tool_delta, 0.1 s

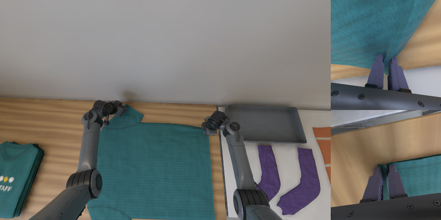R 243 885 215, 0 100 0, -4 0 -100, 15. L -259 880 351, 25 91 34, -81 0 58, 14. Base. Head 2 69. Camera 899, 0 93 36, 100 0 0

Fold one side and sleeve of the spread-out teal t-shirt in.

R500504503500500500499 L502498501500500500499 B500500500
